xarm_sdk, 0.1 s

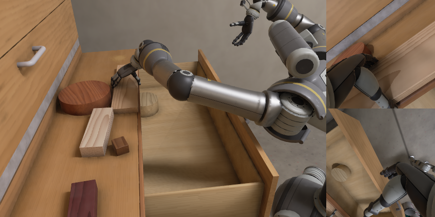R 678 -259 378, 38 88 -29, -13 -26 -96, 81, tips 13 -11 103, 18 85 105, 3 90 105, -10 90 102, -24 88 86. L 912 255 257, 15 -7 -99, -72 -69 -6, 81, tips 12 16 100, 18 -97 99, 3 -96 102, -10 -96 99, -23 -88 85. Camera 77 968 796, 56 -64 -53, -77 -64 -5
right.set_servo_cartesian([678.3, -259.1, 377.6, -106.6, 0.9, -23.3])
right.set_gripper_position(850)
right.move_thumb(12.9, -10.8, 103.1)
right.move_index(17.7, 85.4, 105.4)
right.move_middle(3.3, 89.6, 105.4)
right.move_ring(-10.3, 90.3, 101.8)
right.move_little(-23.8, 87.7, 85.8)
left.set_servo_cartesian([912.1, 254.6, 256.8, -176.6, -9.1, -46.9])
left.set_gripper_position(850)
left.move_thumb(12.0, 16.4, 99.7)
left.move_index(18.0, -97.2, 99.2)
left.move_middle(2.9, -96.1, 102.4)
left.move_ring(-10.4, -96.0, 99.1)
left.move_little(-22.7, -88.4, 85.3)

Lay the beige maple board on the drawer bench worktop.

right.set_servo_cartesian([678.5, -259.0, 378.2, -106.6, 0.9, -23.3])
right.move_thumb(12.8, -10.3, 103.7)
right.move_index(18.1, 88.7, 104.4)
right.move_middle(3.4, 89.8, 105.6)
right.move_ring(-10.3, 90.3, 101.7)
right.move_little(-23.7, 87.7, 85.9)
left.set_servo_cartesian([912.2, 254.6, 255.4, -177.1, -9.2, -46.9])
left.move_thumb(13.0, 24.4, 95.7)
left.move_index(18.0, -104.2, 94.2)
left.move_middle(2.9, -103.1, 97.4)
left.move_ring(-10.4, -104.0, 93.1)
left.move_little(-22.7, -94.4, 81.3)
